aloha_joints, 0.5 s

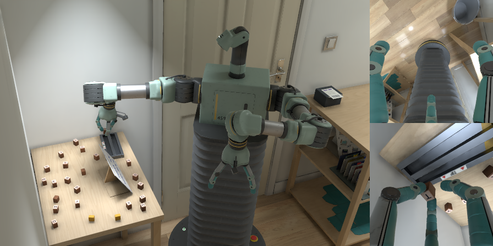R joints 99 67 111 115 92 71 7, -93 -622 82, -5 -17 -98, 81 -58 6, 27, tips 0 -19 146, 23 13 147, -16 10 147. L joints 103 14 -81 88 -123 128 -29, 486 20 359, 0 0 -100, 50 -87 0, 142, tips 0 82 147, 71 -41 147, -71 -41 147. Torso joints 419. Base. Camera 1648 -18 1361, -82 -10 -56, -14 99 4
[1.801, 0.253, -1.413, 1.542, -2.146, 2.235, -0.514, 1.00, 0.000, 0.082, 0.147, 0.071, -0.041, 0.147, -0.071, -0.041, 0.147, 1.734, 1.164, 1.935, 2.007, 1.605, 1.236, 0.127, 0.19, 0.000, -0.019, 0.146, 0.023, 0.013, 0.147, -0.016, 0.010, 0.147, 0.419, 0.000, 0.000, 0.000]

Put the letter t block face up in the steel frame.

[1.801, 0.252, -1.415, 1.539, -2.146, 2.234, -0.516, 1.00, 0.000, 0.082, 0.147, 0.071, -0.041, 0.147, -0.071, -0.041, 0.147, 1.713, 1.242, 1.988, 1.920, 1.626, 1.188, 0.143, 0.08, 0.000, -0.014, 0.144, 0.023, 0.013, 0.147, -0.012, 0.003, 0.144, 0.419, 0.000, 0.000, 0.000]
